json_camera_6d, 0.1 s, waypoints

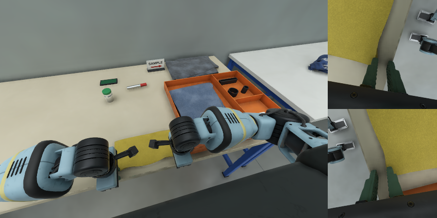R 50 189 505, -1 60 80, -23 -78 58, 18. L -171 236 464, -3 60 80, 25 78 -57, 18. Base. Head -14 48. Camera 520, 0 -67 -74
{"right": {"position": [0.050, 0.189, 0.505], "rotation": [-0.973, 0.177, -0.150, -0.231, -0.780, 0.582], "gripper": 0.018}, "left": {"position": [-0.171, 0.236, 0.464], "rotation": [0.968, -0.186, 0.170, 0.250, 0.780, -0.573], "gripper": 0.018}, "base": [0.000, 0.000, 0.000], "head": [-0.245, 0.839]}

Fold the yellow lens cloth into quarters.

{"right": {"position": [0.052, 0.180, 0.486], "rotation": [-0.973, 0.177, -0.150, -0.232, -0.782, 0.578], "gripper": 0.018}, "left": {"position": [-0.169, 0.226, 0.445], "rotation": [0.968, -0.185, 0.171, 0.250, 0.783, -0.570], "gripper": 0.018}, "base": [0.000, 0.000, 0.000], "head": [-0.258, 0.840]}
